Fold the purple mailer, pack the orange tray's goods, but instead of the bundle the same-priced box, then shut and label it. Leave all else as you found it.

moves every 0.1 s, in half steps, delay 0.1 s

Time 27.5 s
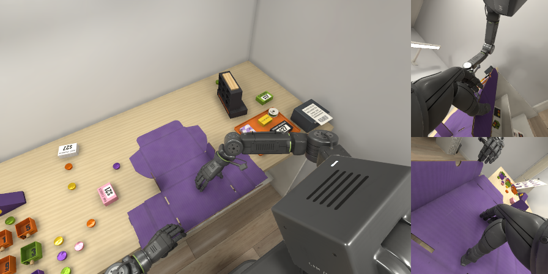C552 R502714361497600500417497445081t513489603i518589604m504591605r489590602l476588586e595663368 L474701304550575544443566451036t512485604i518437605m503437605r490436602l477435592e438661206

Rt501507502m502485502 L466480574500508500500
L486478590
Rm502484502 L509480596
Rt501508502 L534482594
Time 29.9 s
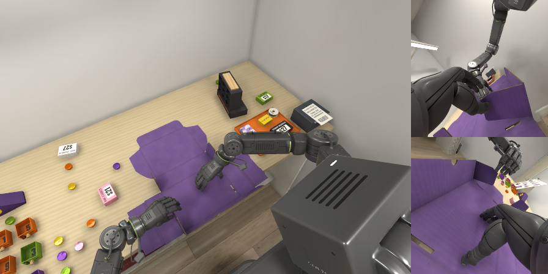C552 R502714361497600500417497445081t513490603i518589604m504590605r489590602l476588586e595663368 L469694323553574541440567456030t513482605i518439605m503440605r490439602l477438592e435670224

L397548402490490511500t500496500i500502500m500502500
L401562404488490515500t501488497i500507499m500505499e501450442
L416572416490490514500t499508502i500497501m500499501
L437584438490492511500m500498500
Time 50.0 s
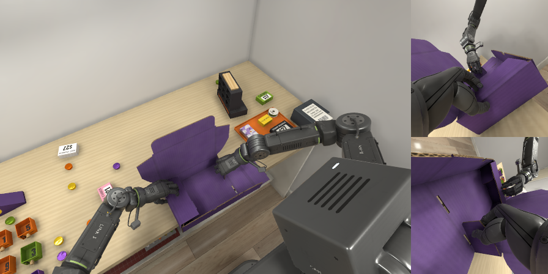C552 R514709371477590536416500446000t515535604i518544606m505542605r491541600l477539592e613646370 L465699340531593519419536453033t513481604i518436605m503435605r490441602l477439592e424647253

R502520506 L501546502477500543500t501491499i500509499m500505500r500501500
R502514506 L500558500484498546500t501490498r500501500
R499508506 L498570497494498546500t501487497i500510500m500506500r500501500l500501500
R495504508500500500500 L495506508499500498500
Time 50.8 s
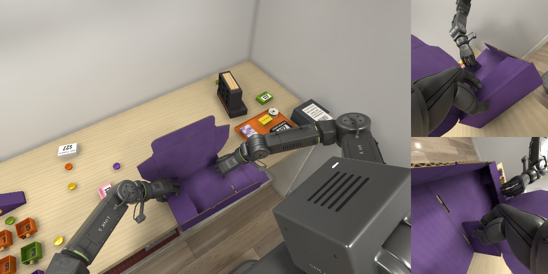C552 R513708372477590536416500446000t516535603i518545606m505543605r491541600l477539592e613646370 L465699341516598512415520451031t513481604i518437605m503437605r490443602l477441592e423641257

L500508500498500504500t502479494i500514497m500508499l500502500
L500508500t502477493i500515497m500508498r500502500
hold
Ri497474485l499500500 L500508500499500498500t501484496i500510498m500505499r500498500l500498500
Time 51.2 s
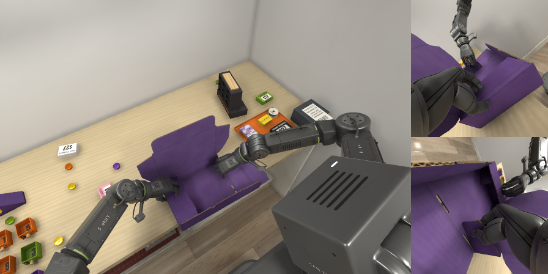C552 R513708372476590536416500446000t516535603i518545606m505543605r491541600l477539592e613646370 L465698341515598512415519451030t513480604i518439605m503438605r490445602l477442592e423641257

L499508498503500493500t500497499i500501499m500498500r500492500l500493500
L498510497506500484500t500507500i500495500m500494501r500489500l500490500
L498508497511500476500t499508500i500494500m500493501r500490500l500492500
Rt503538473r500499500l501499499 L498508497514500470500t500508500i500493500m501494501l500495500
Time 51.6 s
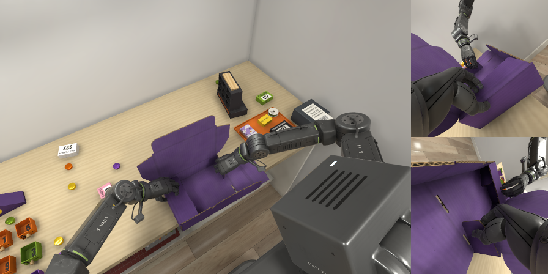C552 R513708372476590536416500446000t516535603i518545606m505543605r491541600l477539592e613645370 L465699341519597514416523451031t513482604i518439605m503438604r490439602l477436592e423642256

L497506495516500469500t500504500i500497500m501496501
L497506495513500473500t500501500
Rr500497499 L498504497510500479500i500501500
L499504498506500487500t500499500
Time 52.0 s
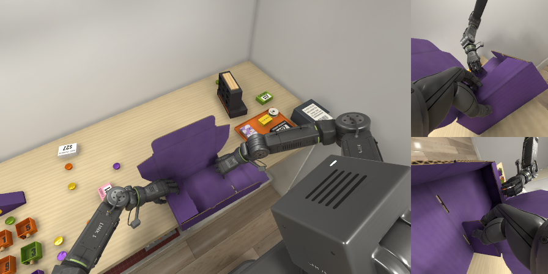C552 R513708372476590536416499446000t516535603i518545606m505543605r490541601l477539591e613645370 L465699340534592521421540454045t513489604i518432605m504431605r490433602l477431592e424648252

hold
Lm500501500
Lt500497500i500503500m500503500r500503500l500502500
L502506499496500505500t500496500i500504500m500505500r500504500l500504500
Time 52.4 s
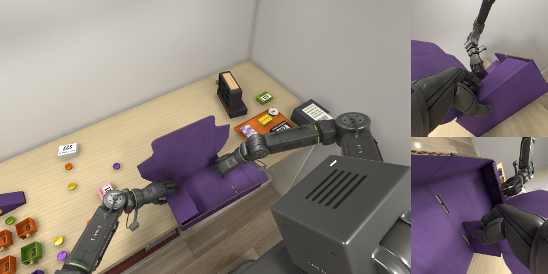C552 R513708372476590536416499446000t516535603i518545606m505543605r490541601l477539591e613645370 L465699340540589523423546455044t513488604i518433605m504431605r490433602l477431592e425651252

Rr500497499 L502508499493500512500i500504500
Rl499500500 L502512499489500519500m500505500
L501514502486500523500t500493499i500504500m500503499r500503500l500503500
Rr501496498 L501518502482500528500
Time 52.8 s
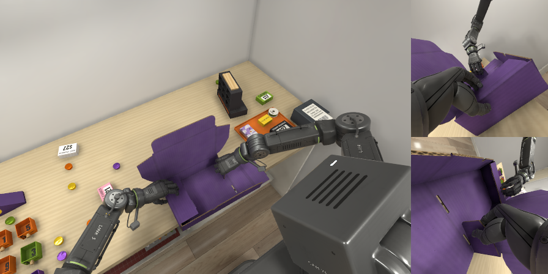C552 R513708372476590536416499446000t516535603i518545606m505543605r490541601l477539591e613645370 L465700340536591521421541454039t513485604i518436605m504433606r490437602l477435592e424649252

Rl501499500 L503522501482500531500
L503526501480500536500t500495499i500505499m500503499r500501500l500502500
L503530501481500538500i500506499m500503500l500502500
L502532499485500540500i500504500r500501500
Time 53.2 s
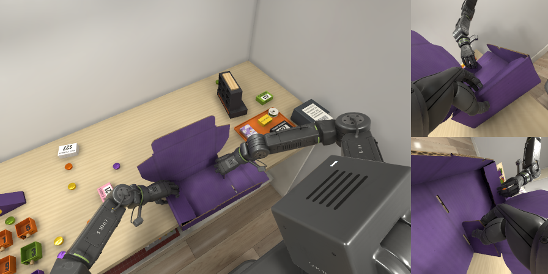C552 R513708372476590536416500446000t516535603i518545606m505543605r490541601l477539591e613645370 L465703340521597512416524451031t513480604i518437605m504435605r490439602l477438592e424645256

R502504503 L501532497494500542500
R500500504 L501532494506498539500t500498500r500502500
R499498506 L502530496515498535500t500497500i500504499m500502500r500501500l500502500
L504528495519500526500t500497500
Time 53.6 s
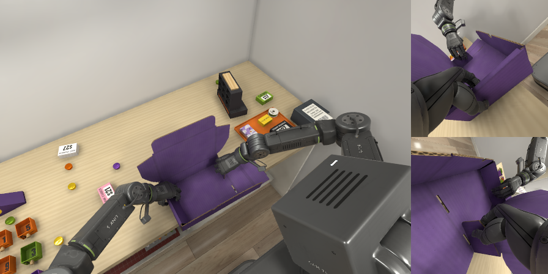C552 R514708372476590536416500446000t516535603i518545606m505543605r490541601l477539591e613645370 L464708340500600507414503450027t513478603i518439605m504437605r490440602l477439592e424640261

R499498503 L504522495519500519500t500497500i500505500m500502500l500503500
R501498502 L502514496514500510500t500496500i499505500m500502500
L502506496t501495499i499506499m500502500r500501500
L500500496508502505500t501492498i500507498m500503499l500502500
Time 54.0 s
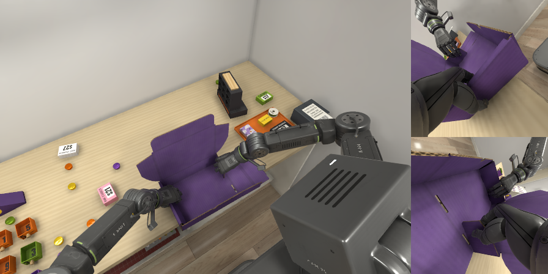C552 R513708373477590536416500446000t516535603i518545606m505543605r490541601l477539592e613645370 L464712340488598517414498449023t513475603i518441605m504440605r490440602l477442592e424638260

L497494495510504505500t501491498l500502500
L496490493513504506500t501491498i500506499m500503500r500501500
L495488492514504508500t501492498i500507499m500502500l500501500
L497490492512502507500t501492497i499510498m500503499r500501500l500502500
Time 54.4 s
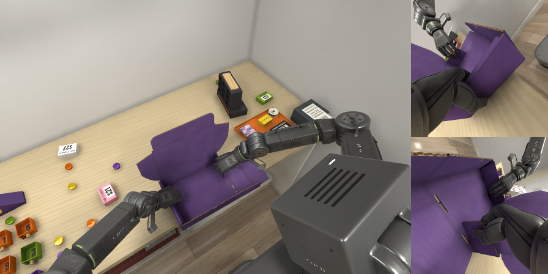C552 R513707373477590536416500446000t516535603i518545606m505543605r490541601l477539592e613645370 L464711339485596522413498450016t513471603i518443605m504442604r490441602l477444592e423638258

Rt502538473r501495497l500499500 L497490492512502507500t501491497i499512497m500505499r500501500
L498492494512500507500t501490497i499512497r500502500
L500492496512500507500t501489496i500513497m500505499l500501500
L501494497t501488495i500513496m500505498r500502500l500502500
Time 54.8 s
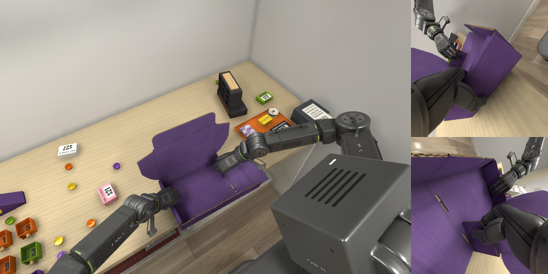C552 R513707373477590536416500446000t515535603i518545606m505543605r490541601l477539592e613645370 L463710339482594528413498451013t513469603i517444605m504444605r490443602l477446592e423637255

Lt501486495i500513496m500506498r500502500
Lt502486494i499513496
Lt502485494r500502500
Rr500497498 L502498499507500500500t502485493i499511496m500504499r500502500l500502500
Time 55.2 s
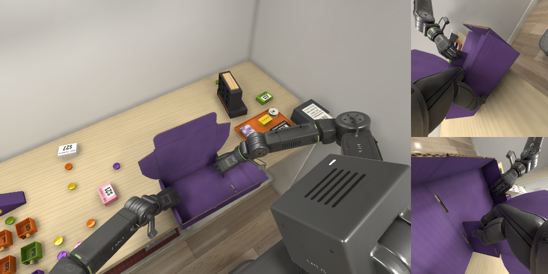C552 R513707373477590536416500446000t515535603i518545606m505543605r490540601l477539592e613645370 L463709338480593531413498451005t513466602i518449604m504448604r490445602l476448592e422637254

L502500499513500501500t502484493i499512496r500502499
L501502497524500501500t502482492i500513495m500505499r500503499l501503499
L501504497535500499500t503481491i500514495
L501504497542500499500t503479490i500515495m500506498
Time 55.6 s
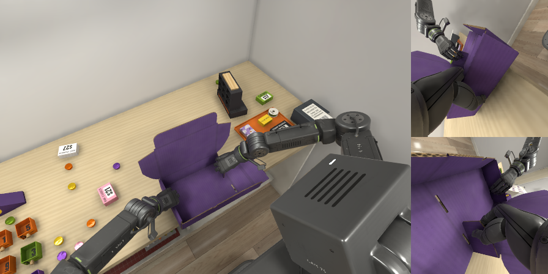C552 R513707373477590536416499446000t515535603i518545606m505543605r490540600l477539592e613645370 L463709339480591536413500451005t513466602i517449604m503448604r490447601l476448592e422638252

L501504497545500500500t503478489i499515494m500507497
L501502497540500500500t503475487i498515494
L501502497533500500500t502473486l500502500
L501500497t502471485
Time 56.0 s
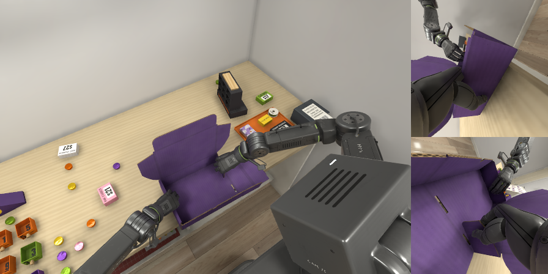C552 R513707373476590536416499446000t515535603i518545606m505543605r490540600l477539592e613645370 L463710339480582554413511452005t515468603i519452605m503450604r490448601l477448592e423645244

Lt501470483i498514494
Lt501468482l500503499
Lt501467481m501506498
Lt501467480i500515493m501506497r500502500
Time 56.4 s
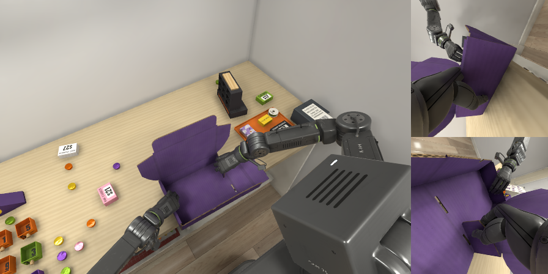C552 R513707373476590536416500446000t515535603i518545606m505543605r490541600l477539592e613645370 L463710339479578559414514451005t515469604i516453604m503451604r490448601l477448592e424649241

Lt501466479
L499504498t500468481i500514493
L501510497t499473486i499511495m500504498
L501518497t498477489i500508497m500503499r500501500l500502500
L499524498t497480491i500507497m500502499
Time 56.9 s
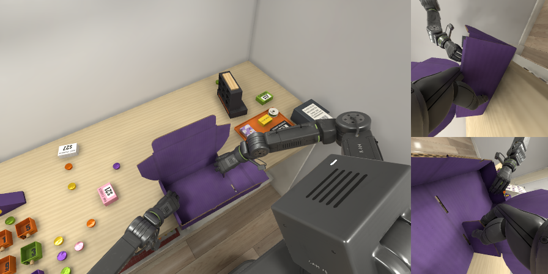C552 R513707373476590536416500446000t515535603i518545606m505543605r490541600l477539592e613645370 L463710339479578559414514451005t515469604i517453604m504451604r490449601l477448592e424649241

L498526497t497482492i500505498m500501499
L498524497t501483493i499507497
Rt501538473m500487492r501496498l501499499 Lt501491497i500503499m500501500l500501500
L497522495511504502500t501499500i501500500m500500501r500499500l501500500
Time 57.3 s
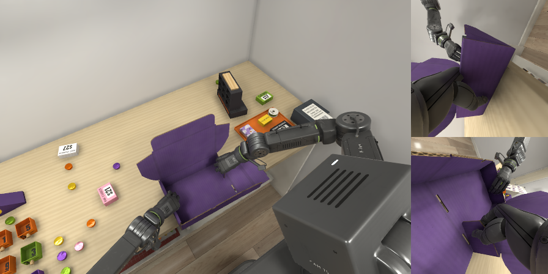C552 R514708373477590536416500446000t515535603i518545606m505543605r490541600l477539592e613645370 L463711340480579558414514451006t514470604i517453604m504451603r490449602l477448592e424649242

Lt501500500i501499500m500499500l500499500
L495520496t501500500i500498500m500498500r500498500l500498500
Lt501500499i500497500m500497500r500497500l500497500
Lt501501499i500496500m500496500r500496500l500496500
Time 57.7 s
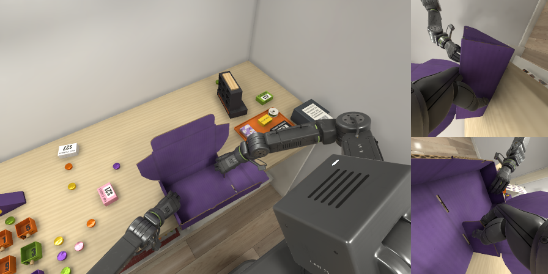C552 R514708373477590536416500446000t515535603i518545606m503543605r490541601l477539591e613645370 L464712339481579559414515452011t513474605i518452604m504449604r490448602l477447592e424649242

Li500498500m500498500r500498500
Lm500501500r500501500
Lm500501500r500501500
Lm500501500r500501500
Lt501499500
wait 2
Ri497473484m502486491 L493524497
L493528497t501498499e510534486
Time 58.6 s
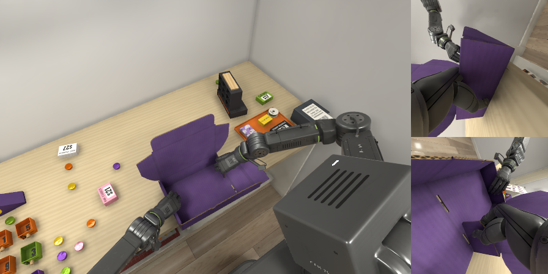C552 R514708373477590536416500446000t515535603i518545606m503543605r490541601l477539591e612645370 L464712339481578559414516452014t514475604i518449604m504448604r490446602l477443592e424649242

Le510534486
L491528496
hold
Lt501497499
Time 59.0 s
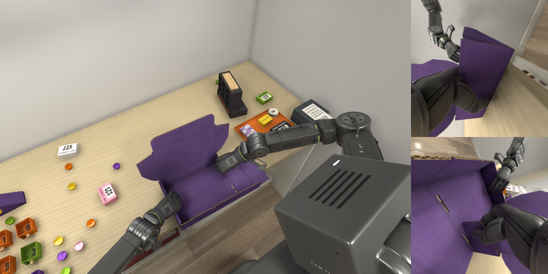C552 R514708373477590536416500446000t515535603i518545606m503543605r490541601l477539591e612645370 L464712339482579559414516452014t514475604i518449604m504448604r490446602l477443592e424650242

Lt501496499
hold
Lt501495499
hold
Rt499521490i499486494m501493496r500498499l501499500 L490522499t501501500i500494501m500494501r500495500l500495500
Rt499500500i500499500m500499500r500499500l500501500 L491514501t500503500i500493501
Rt500499500i499501500m500501500r500501500 L491506501510504505500t500503501l500497499
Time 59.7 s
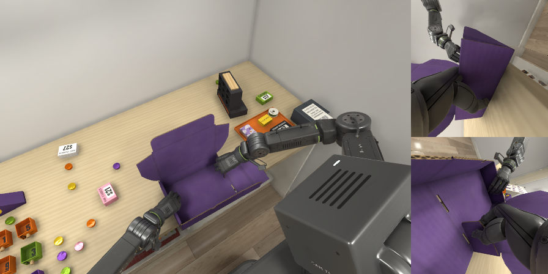C552 R514708373477590536416500446000t515534604i521544606m504542605r490541601l477539592e612645370 L464712339482579558414515452017t514475603i518446605m504445605r490444602l477441592e424650242

Rt499500499i496502500m499502500r500502500 L490496504t499503501i500497500m499498500
R497500499t499500499i499504500m500503500r500503500l500503500 L492486503506504506500t499503501
Rt500499499i500504500m500503500r500503500l499503500 L494480502502502506500i500499500
R499492498t500497499i500509499m500505500r500505500l499505500 L498470501491502508500m500499500e494474509
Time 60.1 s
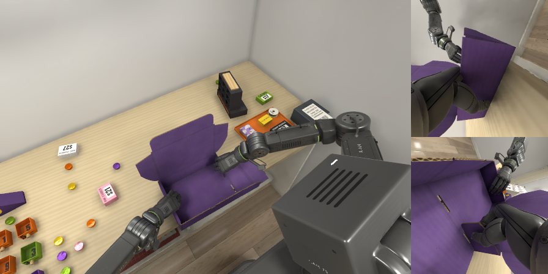C552 R513708373477590536416500446002t514531604i518545606m503545605r490544601l477542591e613645370 L463711340481578560413515453025t513479605i518442605m503442605r490441602l477439591e424650242

R501478497t499490500i500513498m500510500r500509501l499514501 L503462498478500514500t499501500e492466521
R503454498t498486501i500516498m500514500r500513501l500517500 L503452498467500512500e491448539
R505428497t499488501m500513500r500511501l500515500 L503446498458500505500
R521414492491500501500r500511500l500509500 L503438501455500496500
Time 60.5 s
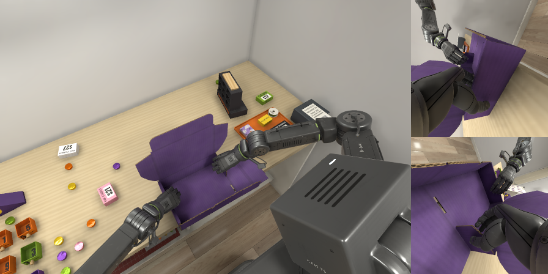C552 R513704373477590536416500446026t513520604i518559605m503557605r490555602l476557592e613644370 L463705340477583551412504453027t513480605i518441605m503441605r490441602l477439591e423645244

R544416484476502503500t500497500l501506500 L507438503451500486500
R571430474459504507500 L516442506452500481500t500506500i500494500m500494500r500494500l500494500
R594446466446506508500 L534452512454500477500t500511500i500489500m500489500r500488500l500489500
R610458461440508510500 L550466515460498478500t500516500i500484500m500485500r500485501l500486500
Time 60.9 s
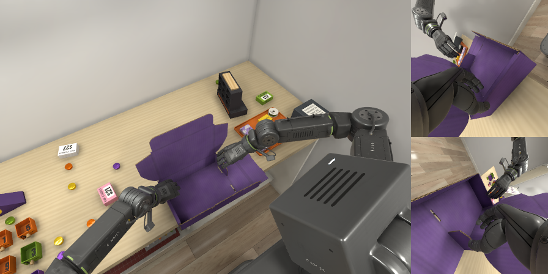C552 R520691370476594525415492448035t513516604i518563605m503563605r490563602l477565592e620639368 L464696340483595528412498452033t512483605i518438605m503438605r490438602l477436591e422637251

R615464457435508510500 L564482519463498479500t500518500i500483500m500483500r500484500l500486498
R607476448440506514500 L568496518467496481500t500518499i500484500m500482500r500484500l500487496
R589490431448504519500 L570510517469496482500t500515498i500486499m500485500r500485500l500490496
R566508418460502526500 L564532511475498487500l500493496
